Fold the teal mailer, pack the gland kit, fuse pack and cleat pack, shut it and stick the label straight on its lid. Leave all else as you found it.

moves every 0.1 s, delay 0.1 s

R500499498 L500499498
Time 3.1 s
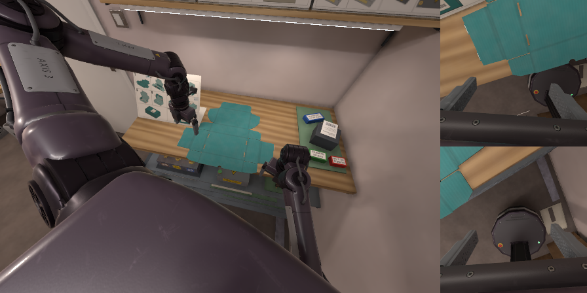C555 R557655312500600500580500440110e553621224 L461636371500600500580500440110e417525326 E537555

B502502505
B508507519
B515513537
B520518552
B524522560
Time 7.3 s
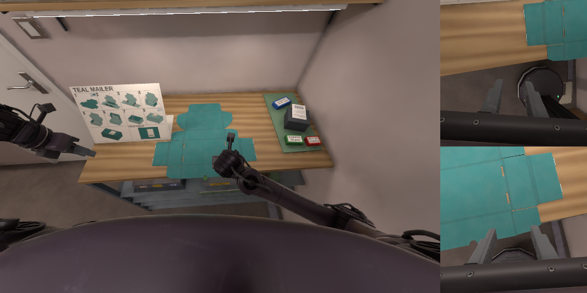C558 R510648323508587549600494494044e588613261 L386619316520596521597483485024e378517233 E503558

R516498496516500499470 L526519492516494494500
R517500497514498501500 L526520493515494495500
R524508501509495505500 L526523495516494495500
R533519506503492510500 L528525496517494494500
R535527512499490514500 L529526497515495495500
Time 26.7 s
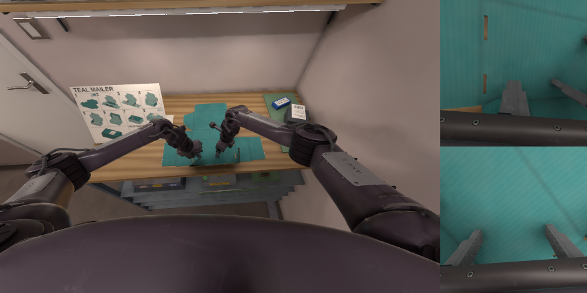C558 R502682360484598509549500587094e558582304 L472676349528594518595471507000e401590286 E503558

L471496543508498508500
L465496539507498508500
L460498534507498508500
L458499530507499507500
L456503528508499507500
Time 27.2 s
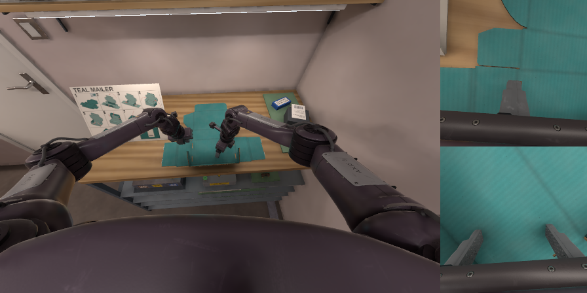C558 R502682359484598509549500587094e558582303 L453674370512594532599485507000e403586291 E503558

L460506525508498507500
L476505515505498505500
L493502505
hold
hold
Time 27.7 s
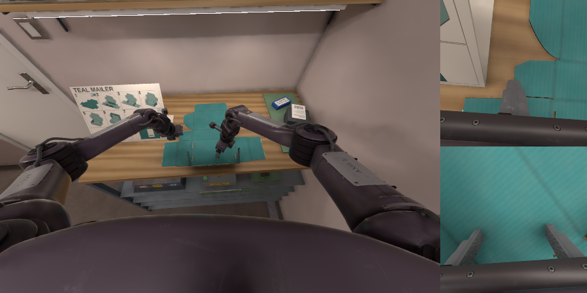C558 R502682359485598509549500587094e558582303 L440676379504591540599492508000e402585290 E503558

hold
hold
L491508505502500503500
L483515509504500505500
L489514507
L501509503501500501500e506501504
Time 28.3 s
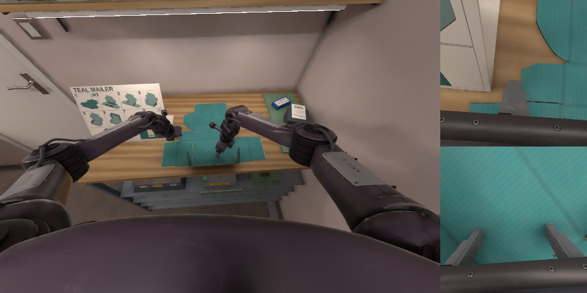C558 R502682359485598509549500587094e558582303 L436679381500590543600496508000e402586290 E503558

L511505501
L514501501
L510500501
L506496501
R502513498500500500500 L507487501
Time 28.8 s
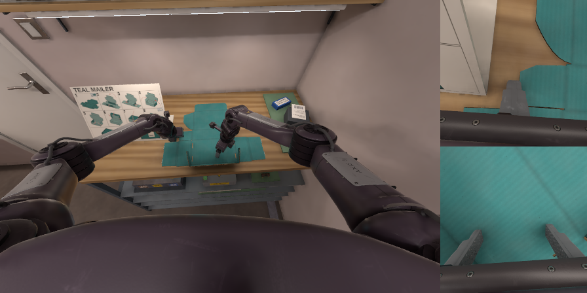C558 R502682359485598509549500587094e558582304 L438682381499590544600497509000e405586292 E503558

L511478501500500497500
L519472502501500494500
L522472502501501493500
L506487501501501491500
L484508499500501490500
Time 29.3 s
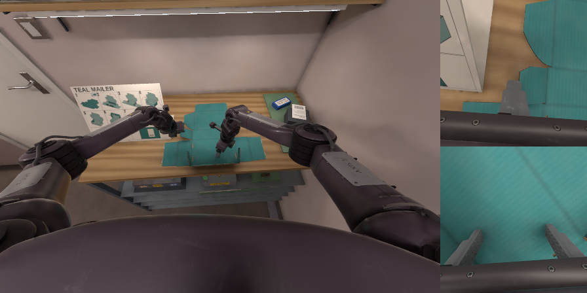C558 R503682360485598509549500587094e559582304 L443670382503590544599492509000e402583291 E503558

L478525499501500490500
L485532499501500490500e501509494
L503523500501500490500e506508499
L517506502501500491500
L521492501501500493500
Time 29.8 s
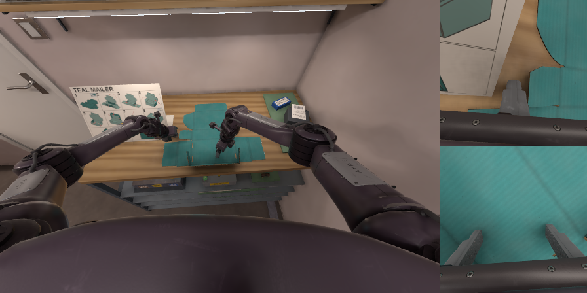C558 R503682359485598509549500587094e559582303 L437681381520587545596473508000e400586287 E503558

L519483502500500495500
L528478502
L537477503
L543484504
L544493504
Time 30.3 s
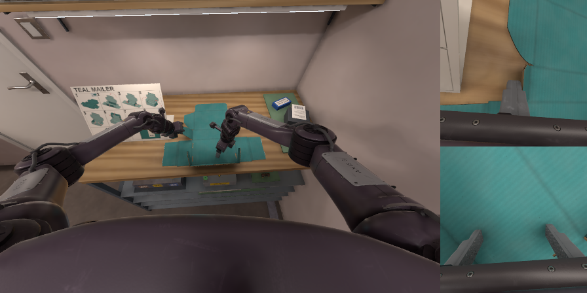C558 R503682360485598509549500587094e558582304 L452671383527585546594466508000e402586289 E503558

L543508503e523508513
L538520503e527511512
L527526502e525511507
L515523502501500501500
L498499507503499507500
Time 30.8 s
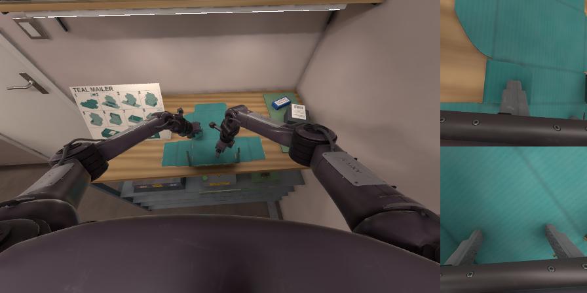C558 R502682359485598509549500587094e558582303 L469677384527585546594466508000e412590294 E503558

L483476514504499513500
L468473522505498516500
L463482524505499516500
L471496525504500514500
L483507525502499512500
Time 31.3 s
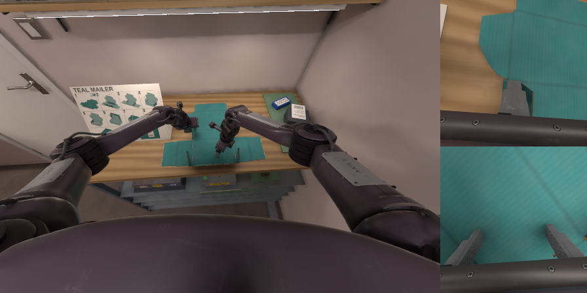C558 R502682359485598509549500587094e558582303 L459670392507585552599487508000e412586297 E503558

L497511515501499508500
L506509504500500504500
L507502494499500502500e503498502
L504495487498500501500
L501489483496500500500
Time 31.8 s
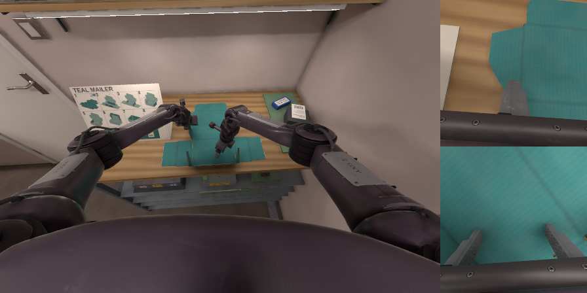C558 R502681359485598509550500587094e558582303 L456673398496584553600500508000e420586301 E503558

L502487480494500499500
L502486476493500499500
L503486473493500500500
L503488471494500500500
L503493467495501500500
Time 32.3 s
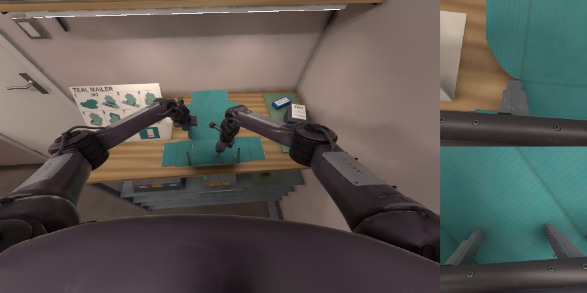C558 R502681359485598508549500587094e558582303 L457665387496589546600500509000e412584298 E503558

L503501465496501500500e486500491
L503506465
L503513467
L502517471
L501514483
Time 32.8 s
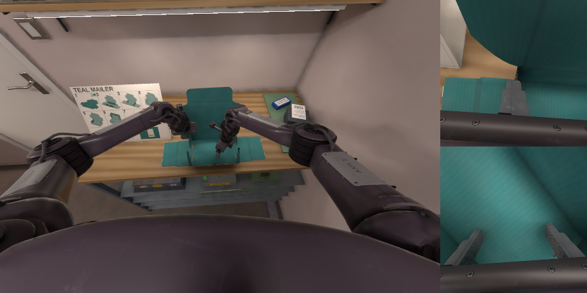C558 R502682360485598509549500587094e558582304 L458663371497590543600500508000e404584293 E503558

L500509495
hold
hold
R502501498
R502489497500499499468
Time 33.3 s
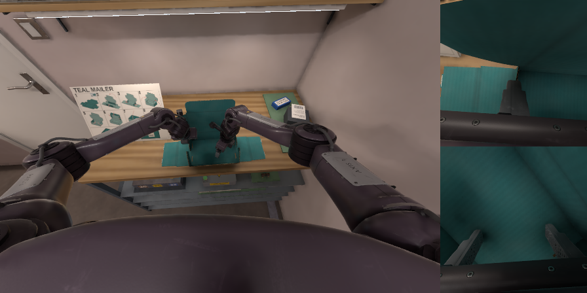C558 R502681360485598509549500587094e558582304 L459665367497590543600500508000e402585291 E503558

R503475495500494498500
R505466492500488497500e513480508
R509466488499485496500e512478508
R512468487498484495500
R517471486498484495500
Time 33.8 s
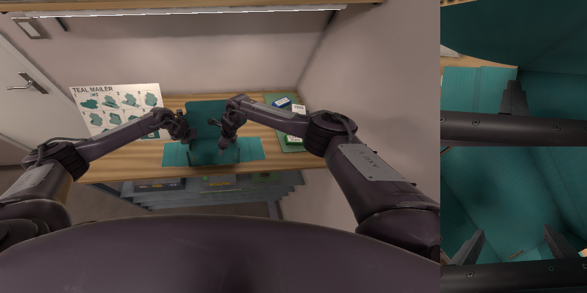C558 R505667355489599506532498595080e565575305 L459665366497591542600500508000e402585290 E503558

R522475484498483495500
R527482485499483496500
R529489487499484496500
R528496491498485495500e512486500
R523502494498486496500e505485502
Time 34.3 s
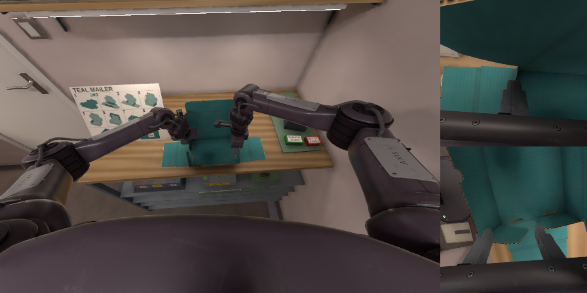C558 R518657347497600502501499600062e577567305 L458665366497591542600500508000e402585290 E503558

R513510498499491497500e501494500
R504515501500497499500e494504501
R500513509
R498508518
R498507521
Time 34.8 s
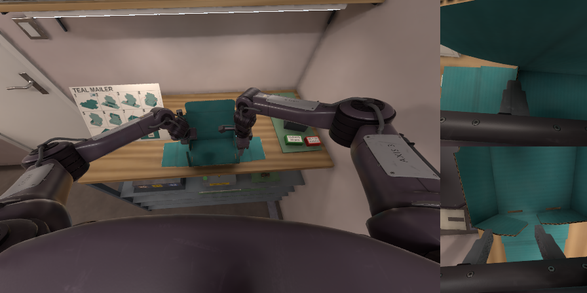C558 R523662350500600500490500600062e577565306 L458665366497591542600500508000e402585290 E503558

R498509520
R499511517
R499512513 L501505499
R500512506 L500499499
R501512500 L498492498
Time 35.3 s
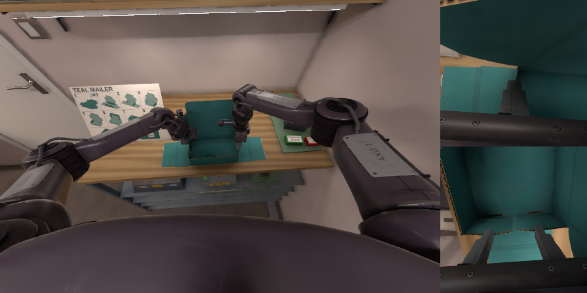C558 R522666359500600500490500600061e566567308 L459665365497591542600500508000e402585290 E503558

L487489494
L474491490501500499500
L464496486501500498500
L459500484
L458505484500500498500e472484474
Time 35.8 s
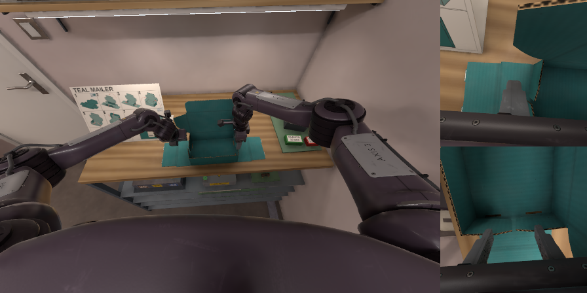C558 R522666360500600500490500600062e565567308 L446661360498590543600498508000e393582284 E503558

L459508484
L460513485500499499500
L462518486501499499500
L467524488501500499500
L473529491
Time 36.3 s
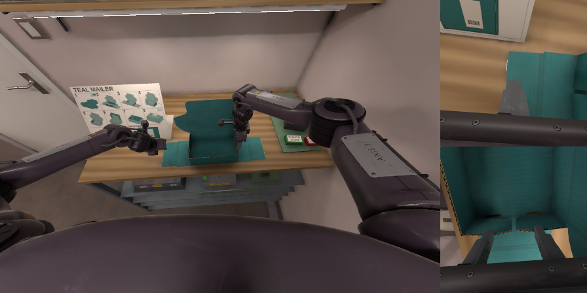C558 R522666361500600500490500600062e566567309 L424668352500590544599496509000e380574269 E503558

L484530496500500499500
L494526499
L500515500
L501504500
hold
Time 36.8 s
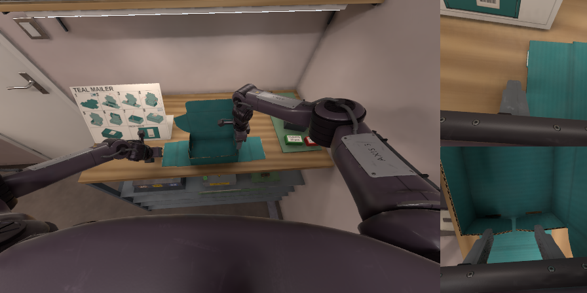C558 R522666361500600500490500600062e566567309 L418680350501590544599494509000e380577267 E503558

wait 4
L502499501
hold
hold
hold
L503504501500500501500
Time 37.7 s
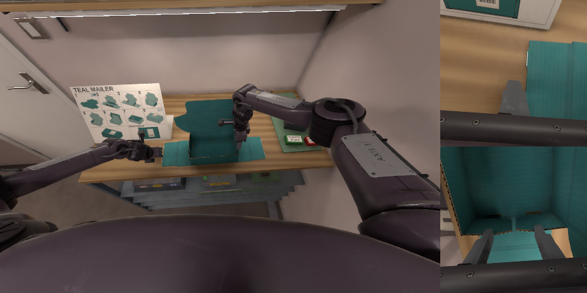C558 R522666361500600500490500600062e566567309 L418680350501590544599495509000e380577267 E503558

L505507501500501502500
L509506501500501502500
L512502501
L512499501
L508496501
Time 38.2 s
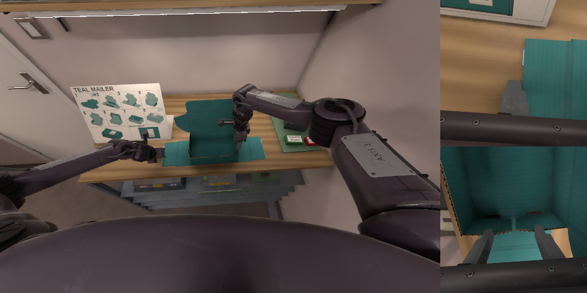C558 R523666361500600500490500600062e566567309 L420682351499590544600497508000e382579268 E503558

L507487501500500499500
L509478502501500498500e496490500
L515474502501500496500e496489501
L520475503500500495500
L526478503500501495500
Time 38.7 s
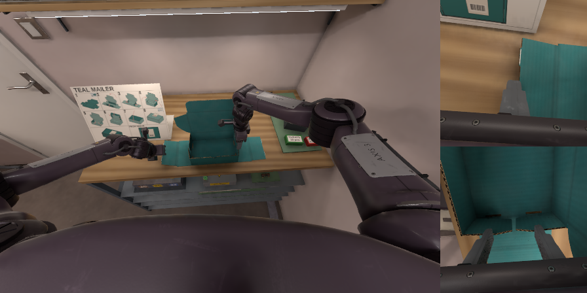C558 R523666361500600500490500600062e566567309 L423674351500590544599495509000e381575268 E503558

L530482503501501495500
L533488503
L534494504
L533501503
L525504503
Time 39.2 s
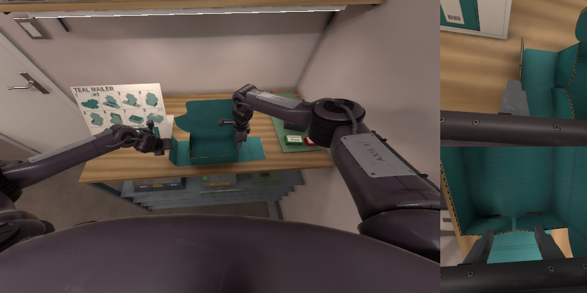C558 R523666361500600500490500600062e565567309 L436664353505589545599490509000e382576272 E503558

L497497504498500499500
R501511498500500500511 L467487505496500498500
R501508498 L454490500497500497500
R501505498 L455502492497500498500
R501502498 L466518492498501498500
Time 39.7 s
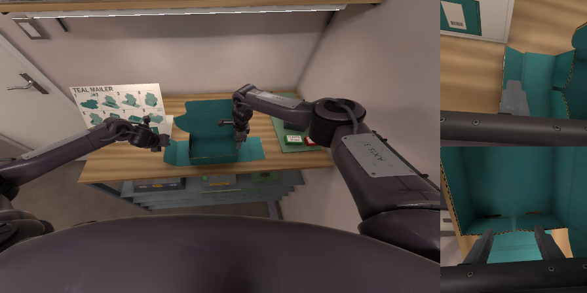C558 R522666360500600500490500600062e566567308 L430661353508591541599487509000e380573269 E503558

R501501498 L479530496498501497500e500502498
R502502498 L493538499497500496500e507511507
L506537501497500494500
L522526501497501491500
L534512504497501490500
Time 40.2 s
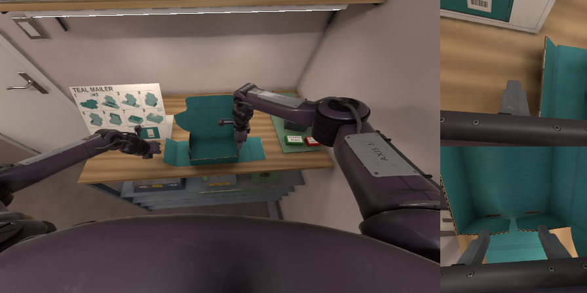C558 R522665360500600501490499600072e567566307 L421677350516592536598480509000e381576267 E503558

L537503507497501493500
L534498508498501496500
L524490506498501499500
L515481503498500501524
R501505497 L513472502
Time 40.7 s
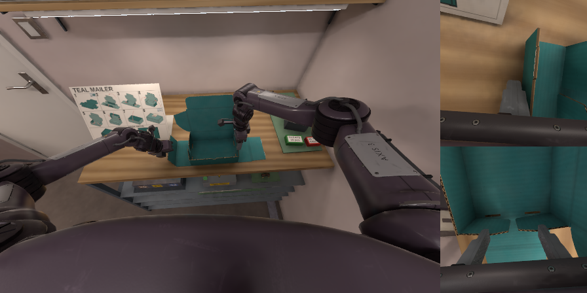C558 R522665360500600501490499600072e567566307 L437679354527591531595470508000e387582273 E503558

R501508497499500500486 L515468502500500500540
R501512496 L519472502502500497540
R502515496 L522480504504499493535e498496500
L523490507506498491500
L521495511507498492500
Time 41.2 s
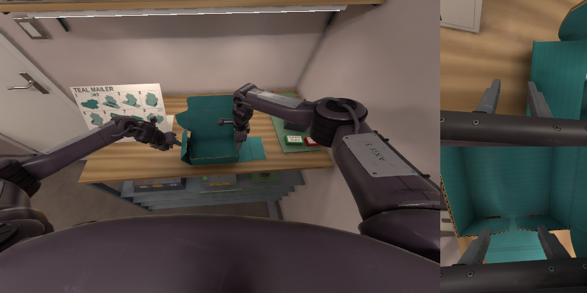C558 R522665361499600501490499600071e566567309 L445666356530590533594466508046e385578275 E503558

L521498510506497495500
L523499510506497499500
L525500509506497506500
L524501506506497513500
L525502503506497516497
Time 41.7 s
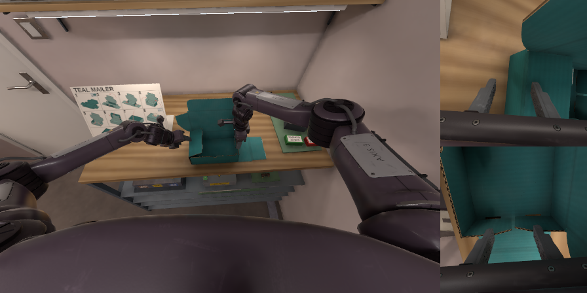C558 R522666361500600500490499600059e566567309 L457663361532583545592461508052e388582276 E503558

L525504502505498518490
L516506501503499518500
L505509501502500518482e522506519
L497513501502500518500
R502510497 L498516500502500516488
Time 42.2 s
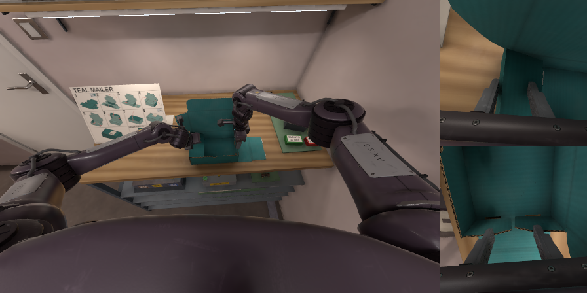C558 R522666361499600501490499600059e565567308 L465665362503585552599491509036e398587285 E503558

R502501497 L495519499503500513500
R502491496500501500460 L497519498503501509490
R506487496501507502460 L494517498501501506500
R509487496503513504460 L490517495499501505500
R511490496503516504500 L489518495499500504496
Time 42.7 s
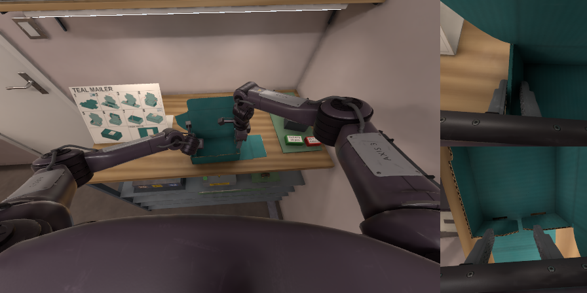C558 R523662359498600502498498600058e573566306 L462672362486581557599511509018e403589287 E503558

R513492497503518505460 L490516496499500503500
R514493497503518505461 L491513497
R515494497503517505500 L493510497
R517495498503517505500e524501490 L493511498
R519497498503518505500e525499488 L494513498
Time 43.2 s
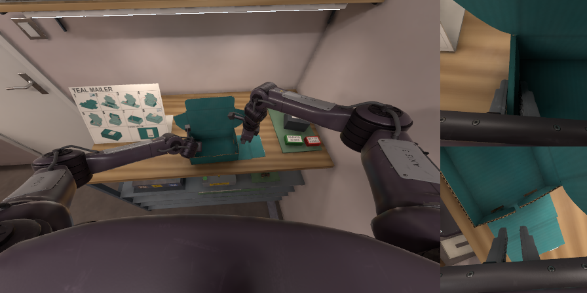C558 R530658358491599509527494596018e585567302 L460676361485581557599512508016e403589287 E503558

R521499499503518505500e524502486 L495515498
R523501500503517505500 L495518498
R523503501503517505500 L495520498
R523505502502517505500 L495521498
R522507503502517505500
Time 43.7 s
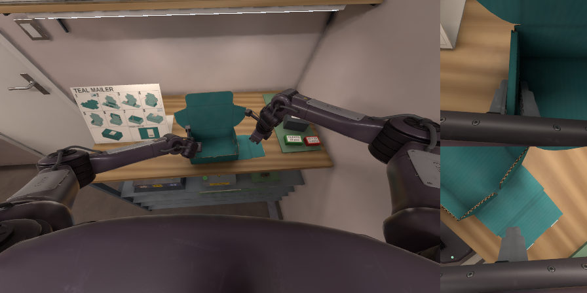C558 R542658359486597519558493581000e599568295 L460678363485581556599512509016e404590289 E503558

R522508503503518504500
R521508503503518504500 L495515499
R520509503503517505500 L495511499
R518510504504517505500 L496510499
R516510503504517505500
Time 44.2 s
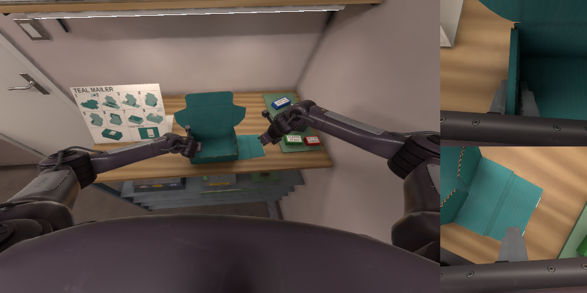C558 R554662360486595528582496557000e608571286 L460679362485582554599512509016e404591289 E503558

R513510503503518504500 L496509500
R511512503503518504500
R509513504503517505500
R508513504503517505500e501506495
R506511504503515504500
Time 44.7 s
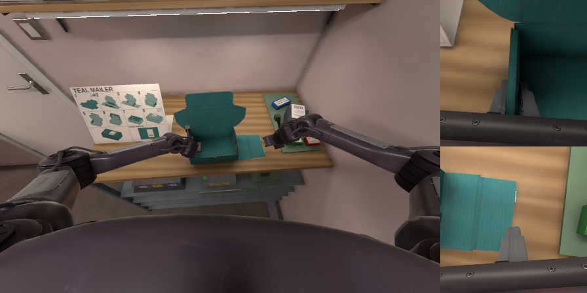C558 R562669362488592538597501526000e612576280 L460679362485582554599513509016e404591288 E503558

R504508503503511503500
R502505501501506501500
R500502500500502500500
hold
hold
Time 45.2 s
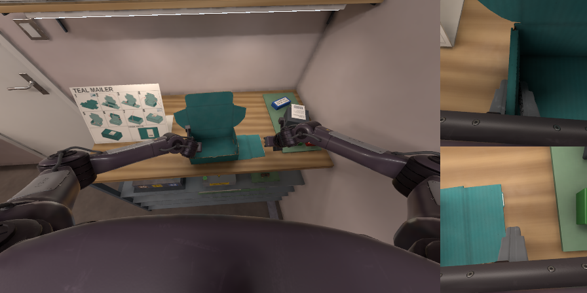C558 R564673363491590543599505509000e611578278 L459679362484582554599513509016e404591288 E503558

hold
R499499500
R499499501
R498499501
R498499501
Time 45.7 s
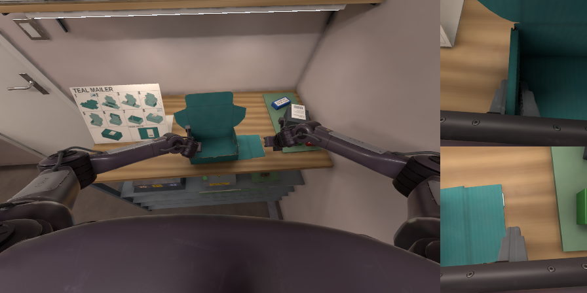C558 R564673363491590543599505509000e612578278 L460679362484582555599513509016e404591288 E503558

hold
hold
hold
R500515509500499500500
R500528516500497500500
R497524511500498499500
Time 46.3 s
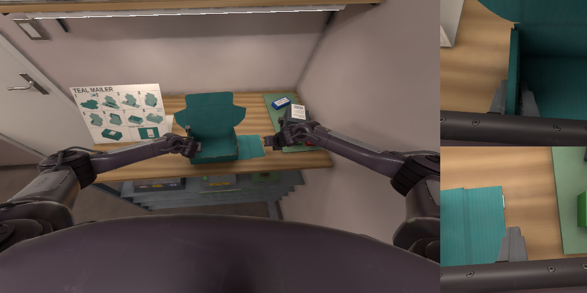C558 R564675365491590543599505510000e610579280 L459679362484582555599513509016e404591288 E503558

R495513503501499498500
R491505498500500498500
R488501498
R488499499500500500500
R493496500
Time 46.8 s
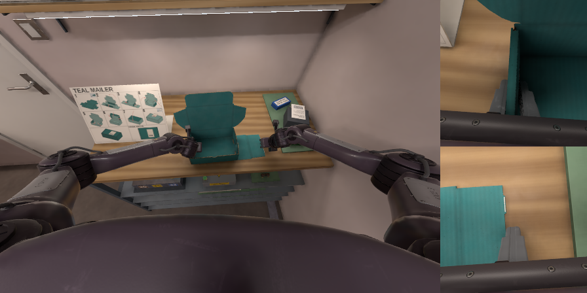C558 R561682367492590543599503511000e604583283 L459679362484582555599513509016e404591288 E503558

R492487500500499502500
R490478499500499503500e506490501
R484474499500500504500
R479475498499500505500
R473478498499499505500
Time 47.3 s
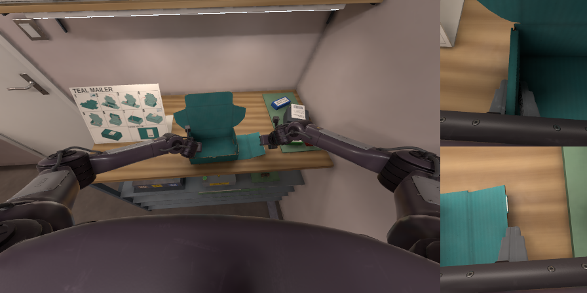C558 R559674367491590543599505511000e607580283 L459679362484582555599513509016e404591288 E503558

R469482497500499505500
R466488497
R466495497
R467502497
R475505498
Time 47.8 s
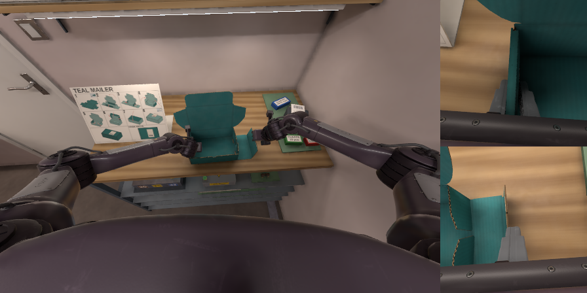C558 R545664366486589543599510511000e605579285 L459679363484582555599513509016e404591289 E503558

R503497505497500500500e499495505
R531487510496500501500e510485500 Le501497504
R546489508497500502500
R547502501497499502500
R536518499497499502500
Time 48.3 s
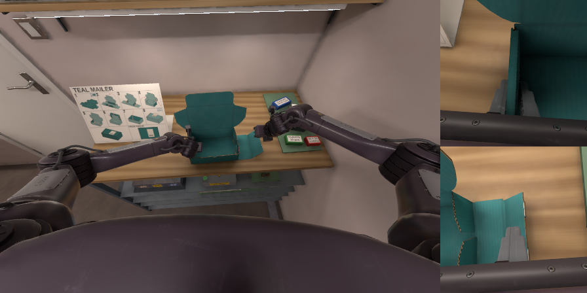C558 R551661367484591539599512511000e608576284 L460678362484582555599513509016e405590289 E503558

R521530501497500502500
R505538501496500504500
R493538500496499506500
R478527499495499508500
R466513499495499509500
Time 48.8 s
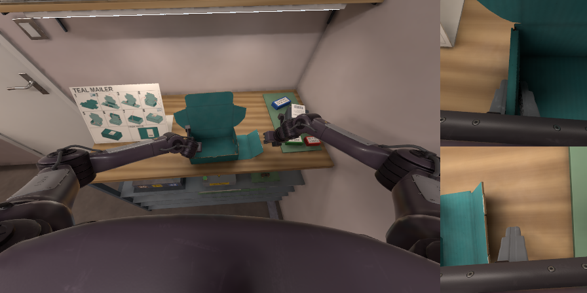C558 R561677367477592532597520512000e605581284 L460678362484582555599513509016e404590289 E503558

R461503501496499506500e479505514
R465499502497499503500e481501515
R476490503498500500500
R486482501498500498524
R487472500
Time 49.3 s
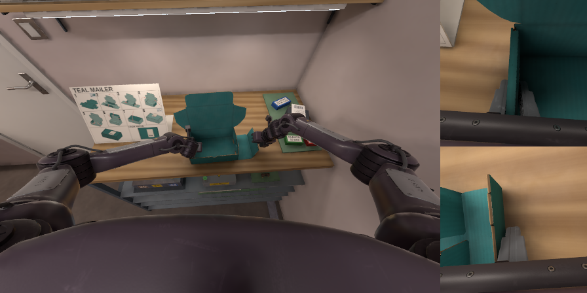C558 R544679368468591525595530511000e596584290 L460678362484582555599513509016e404590289 E503558

R484468500500500501540
R480472500501500504540
R476480501503501508540
R476490504504502510500
R477496507505503510500
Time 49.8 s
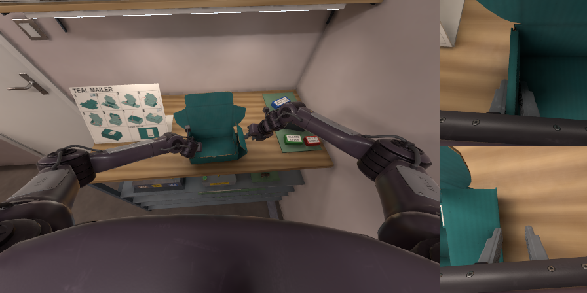C558 R536665368464590526593534511040e599580290 L459678362484582555599513509016e404590289 E503558

R476498507506503506500
R475499505507503501500
R474499504508503495500e491504504
R475501501508503489500e487502508
R475502499508503486500e483503511
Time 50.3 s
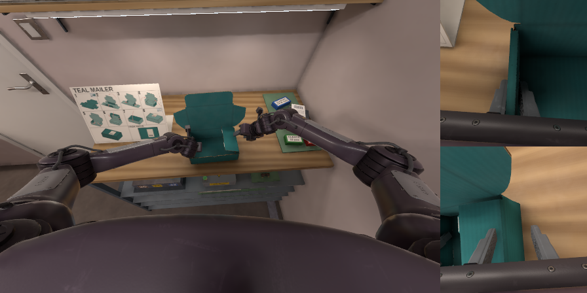C558 R524663370460584538592539511051e597584289 L459679362484582555599513509016e404590289 E503558

R477503498508502484491
R485506499507501483500
R495509501505501483483
R502513501505500483500
R504514501506500484472
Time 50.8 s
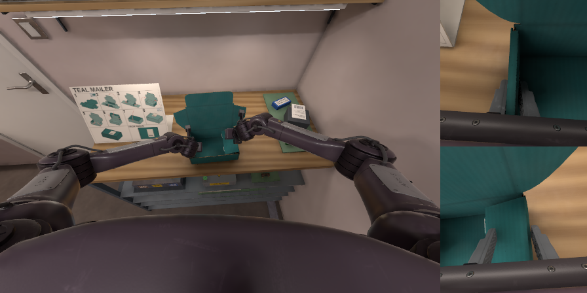C558 R515665370486585550599510511051e587585294 L460678362484582555599513509016e405590289 E503558

R503516499506500488500
R500518498505499493490
R503522498502499495500
R504523498499499496493
R505523498e493503501
